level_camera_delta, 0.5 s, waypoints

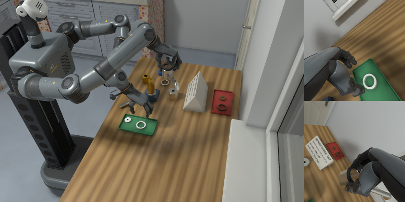R 44 715 950, 2 100 -9, 99 -1 13, 42, tips 16 15 124, 26 74 125, 6 74 125, -14 43 57. L -96 973 921, 0 100 0, -97 0 26, 61, tips 17 -8 124, 27 -85 125, 6 -85 125, -13 -40 66. Base. Camera 1077, -3 70 72, 100 4 0

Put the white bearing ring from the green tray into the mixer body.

R500499500500500500485t509552478i498472492m500472487r500500500 L498544497500501499501t500500500i500500500m500500500r500500500 B500500500
